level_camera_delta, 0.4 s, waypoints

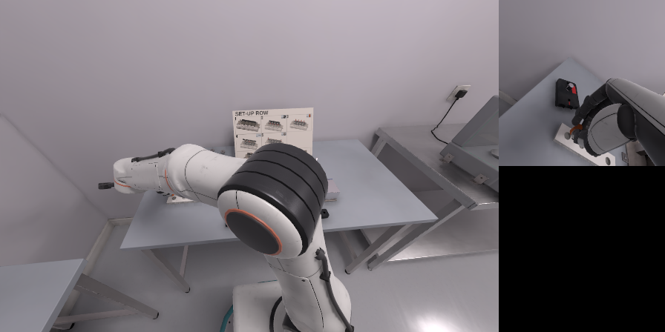R -335 562 471, -1 100 9, -10 -9 99, 3, tips 22 53 176, 34 79 177, 9 76 177, -14 57 89, -30 56 80. Base. Head -6 42. Camera 1457, 0 67 74, 100 0 0

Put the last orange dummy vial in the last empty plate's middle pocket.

R500467500500500500497t501511497i498494497m500496498r500501493l500502495 B500500500
